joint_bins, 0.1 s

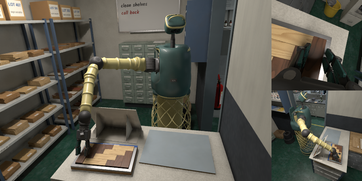R joints 115 56 26 78 106 28 18, 856 -654 68, 44 -5 -90, -8 -100 2, 48. Torso joints 757. Base. Camera 1777 -174 860, -93 -10 -36, -9 99 -5

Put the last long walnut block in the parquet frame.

128 128 128 128 128 128 128 145 128 128 128 128
